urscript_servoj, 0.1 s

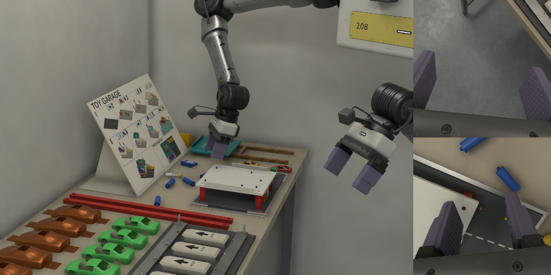R joints 54 75 -116 120 20 -54 105, 274 -415 104, 23 -17 -96, -42 -90 7, 50. L joints 5 6 -5 125 14 -95 -8, 466 198 262, 54 -19 -82, -34 -94 0, 94. Torso joints 582. Base. Camera 1451 893 724, -62 -72 -31, -76 65 2
servoj([0.9386, 1.3028, -2.0230, 2.0992, 0.3525, -0.9508, 1.8393]) # right
rq_move(121) # right
servoj([0.0880, 0.1114, -0.0865, 2.1818, 0.2491, -1.6512, -0.1352]) # left
rq_move(0) # left
set_torso([0.582])
set_base([0.000, 0.000, 0.0000])

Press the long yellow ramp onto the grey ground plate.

servoj([0.9450, 1.4375, -2.0716, 2.0356, 0.4015, -0.7223, 1.5224]) # right
rq_move(114) # right
servoj([0.0883, 0.1113, -0.0873, 2.1811, 0.2474, -1.6508, -0.1351]) # left
set_base([0.000, 0.000, -0.0002])
